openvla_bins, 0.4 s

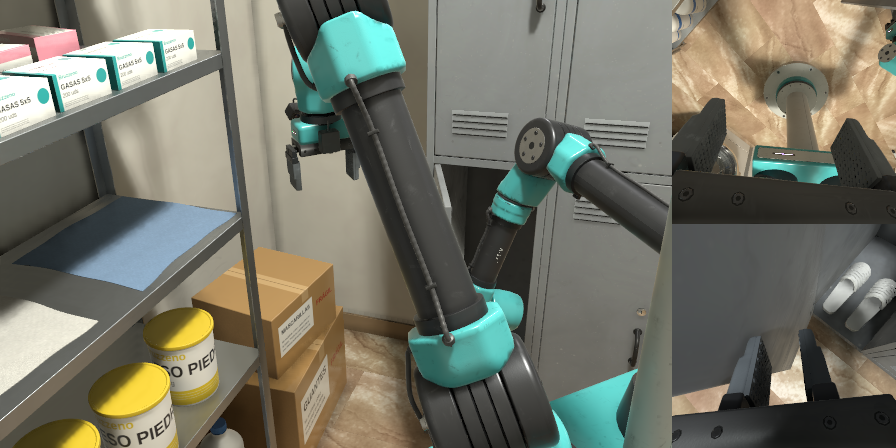R 301 247 1593, -30 32 90, 89 -24 38, 28. L -20 -85 1150, 5 90 44, 94 -20 29, 94. Camera 1515, -5 -90 -44

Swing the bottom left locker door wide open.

68 127 136 128 141 135 76 128 128 128 128 128 128 255
